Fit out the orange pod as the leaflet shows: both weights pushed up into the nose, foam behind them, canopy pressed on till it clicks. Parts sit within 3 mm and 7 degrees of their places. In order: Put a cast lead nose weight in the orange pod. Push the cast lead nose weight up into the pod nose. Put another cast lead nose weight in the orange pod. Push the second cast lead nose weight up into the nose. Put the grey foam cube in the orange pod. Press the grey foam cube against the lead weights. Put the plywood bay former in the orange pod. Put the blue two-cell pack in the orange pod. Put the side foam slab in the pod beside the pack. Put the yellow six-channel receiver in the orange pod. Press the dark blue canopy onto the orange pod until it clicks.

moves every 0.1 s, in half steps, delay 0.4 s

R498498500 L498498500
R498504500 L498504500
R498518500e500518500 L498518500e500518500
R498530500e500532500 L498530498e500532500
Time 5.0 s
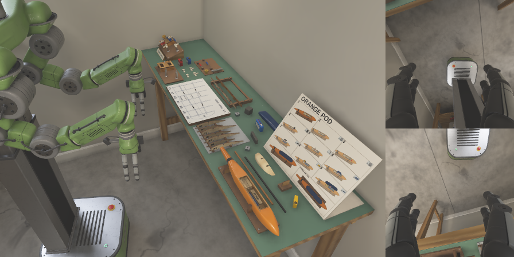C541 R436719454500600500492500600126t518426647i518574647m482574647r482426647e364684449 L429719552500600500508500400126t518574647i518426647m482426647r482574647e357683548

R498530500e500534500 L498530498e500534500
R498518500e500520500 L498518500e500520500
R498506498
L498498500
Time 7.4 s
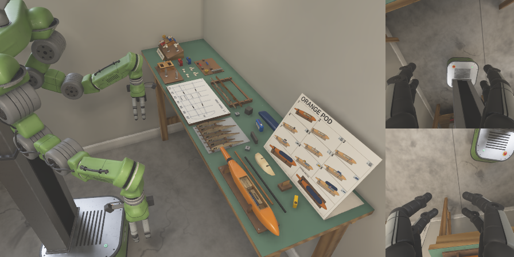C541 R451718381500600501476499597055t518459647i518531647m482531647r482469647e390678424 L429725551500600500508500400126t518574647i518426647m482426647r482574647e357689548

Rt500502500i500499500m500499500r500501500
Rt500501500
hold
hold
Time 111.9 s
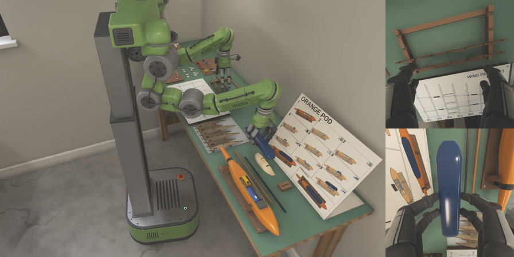C541 R566724487500600501407500464038t518473646i518527646m482527646r482473646e494683502 L536725615500600500514500401126t518574647i518426647m482426647r482574647e464688607

R457496377500498498500
R457502389
R462506407
R466510422
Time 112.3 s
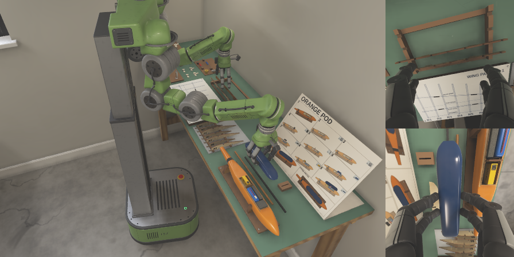C541 R561722458500600501407500463038t518473646i518527646m482527646r482473646e495680492 L536725615500600500514500401126t518574647i518426647m482426647r482574647e464688607

R476508449
R487504478
hold
hold
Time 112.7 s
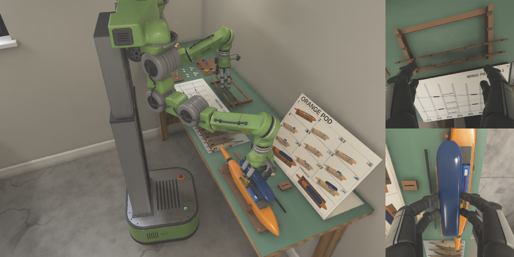C541 R553723435501600502407501463038t518473646i518527646m482527646r482473646e495678482 L536725615500600500514500401126t518574647i518426647m482426647r482574647e464688607

R498496502
R498496500498500500500
R498500500
R498512500
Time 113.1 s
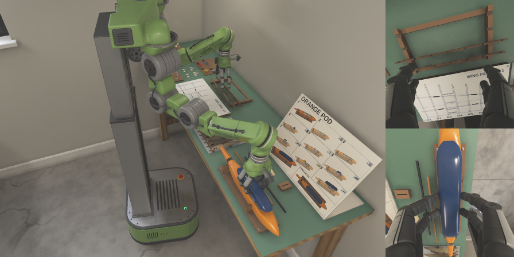C541 R550724428501600501407501462038t518473646i518527646m482527646r482473646e495679479 L536725615500600500514500401126t518574647i518426647m482426647r482574647e464688607

R498522500
R498522502
R496518503
R496514503
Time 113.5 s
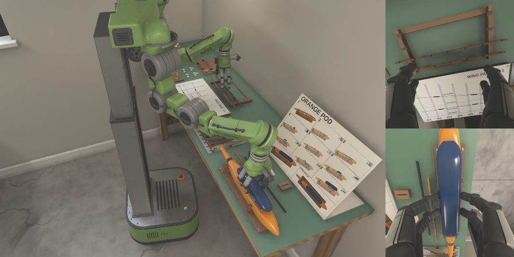C541 R550724428501600500407501462038t518473646i518527646m482527646r482473646e495679480 L536725615500600500514500401126t518574647i518426647m482426647r482574647e464688607

R496512503
R498510500
R498514500
R498518500500502500500
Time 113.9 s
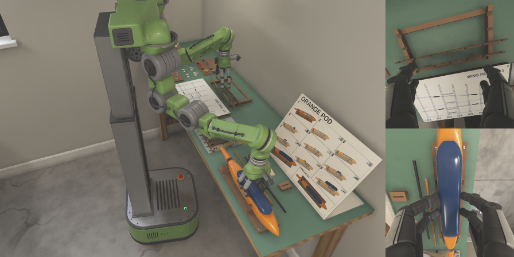C541 R550729428501600500407501462038t518473646i518527646m482527646r482473646e495681480 L536725615500600500514500401126t518574647i518426647m482426647r482574647e464688607

R498522500
R498526500
R498530500
R498530500
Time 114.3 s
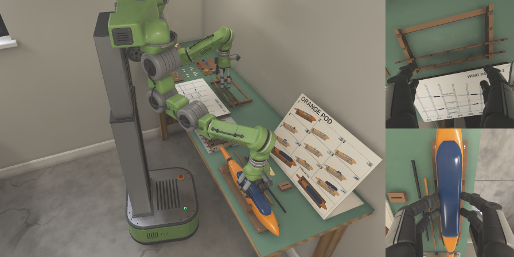C541 R550730428501600500407501462038t518473646i518527646m482527646r482473646e494682480 L536725615500600500514500401126t518574647i518426647m482426647r482574647e464688607

hold
hold
R498520498
R498512500
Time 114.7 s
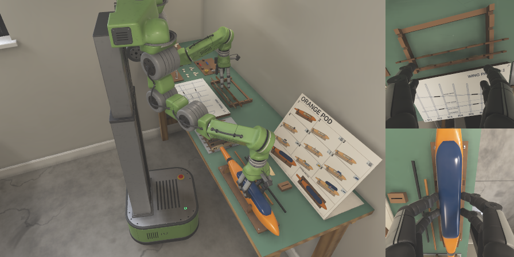C541 R550731428502600499407501463038t518474646i518527645m482527646r482473646e494683480 L535725615500600500514500401126t518574647i518426647m482426647r482574647e464688607

R498506498
R498500500
R496496501
R498492500
hold
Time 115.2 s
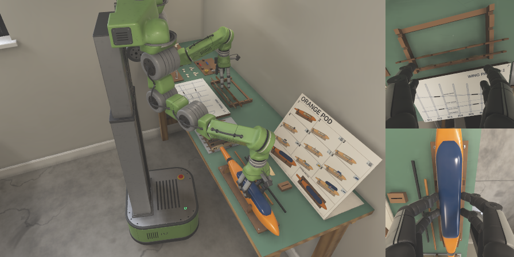C541 R550731428502600499407501463038t518474646i518528645m482527646r482473646e494683480 L536725615500600500514500401126t518574647i518426647m482426647r482574647e464688607

hold
R496498503
hold
hold
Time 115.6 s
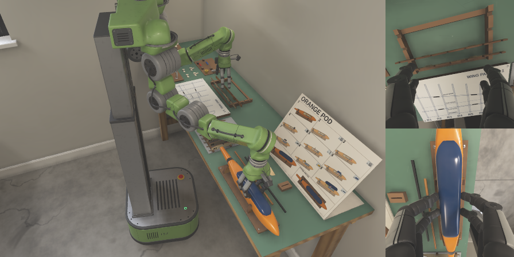C541 R550730428501600500407501463038t518474646i518528646m482527646r482473646e494682480 L536725615500600500514500401126t518574647i518426647m482426647r482574647e464688607

hold
Rt500511497i500485496m500484496r500515496
Rt500504499i500494499m500493499r500506499
Rt500499500i500501500m500501500r500499500
Rt500499500i500501500m500501500
Rt500499500i500502500m500502500r500499500
Rt500498500i500502500m500502500r500498500
Rt500495500i500504500m500504500r500496500
Rt500493500i500505500m500506500r500494500
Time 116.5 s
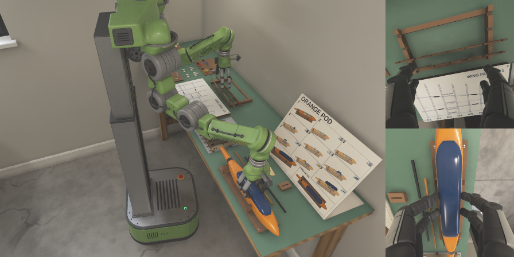C541 R550730428501600500407501463041t518472646i518529646m482529646r482471646e494682480 L536725615500600500514500401126t518574647i518426647m482426647r482574647e464688607

Rt500495500
hold
R498496500i500502500r500498500
R498476500
R498450498
R490432498
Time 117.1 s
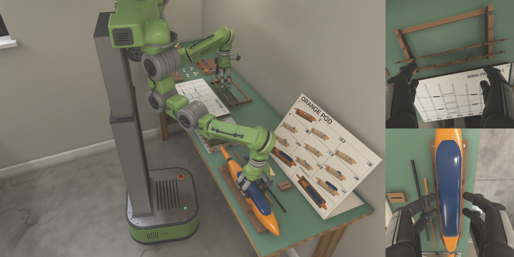C541 R550730428501600500407501463053t518465646i518534646m482534646r482466646e494682480 L536725615500600500514500401126t518574647i518426647m482426647r482574647e464688607

R481426495
R473428492e495466493
R468434491e495476493
R477456493
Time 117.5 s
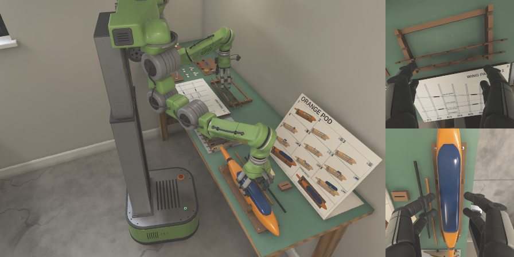C541 R550726428501600500407501463055t518464646i518535646m482535646r482464646e494680480 L536725615500600500514500401126t518574647i518426647m482426647r482574647e464688607

R490480498
hold
hold
hold
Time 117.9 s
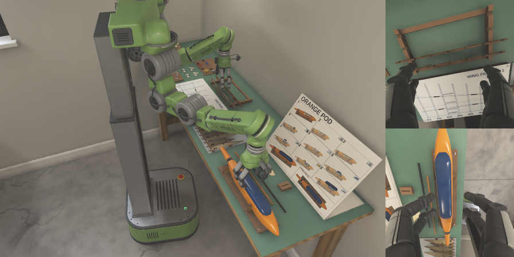C541 R545711426501600500407501463055t518464646i518536646m482536646r482464646e493673479 L536725615500600500514500401126t518574647i518426647m482426647r482574647e464688607

hold
hold
R497498505
hold
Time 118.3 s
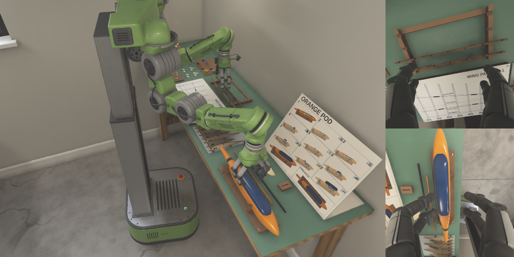C541 R544709426501600500407501463055t518464646i518536646m482536646r482464646e493672478 L536725615500600500514500401126t518574647i518426647m482426647r482574647e464688607

R498498502
hold
hold
hold
hold
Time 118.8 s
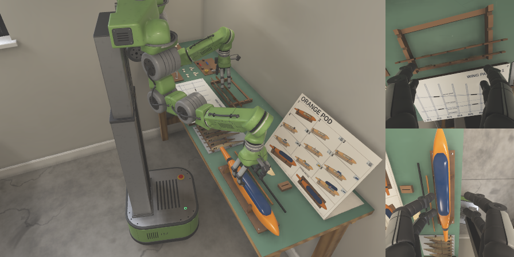C541 R544709426501600500407501463055t518464646i518536646m482536646r482464646e493672479 L536725615500600500514500401126t518574647i518426647m482426647r482574647e464688607

hold
hold
hold
hold
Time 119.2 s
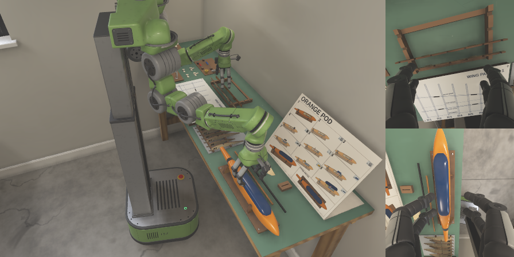C541 R544709426501600500407501463055t518464646i518536646m482536646r482464646e493672479 L536725615500600500514500401126t518574647i518426647m482426647r482574647e464688607

hold
hold
hold
hold
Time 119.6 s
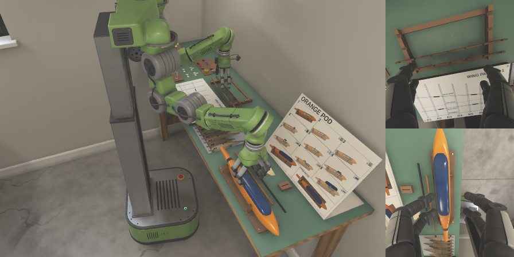C541 R544709426501600500407501463055t518464646i518536646m482536646r482464646e493672479 L536725615500600500514500401126t518574647i518426647m482426647r482574647e464688607

done
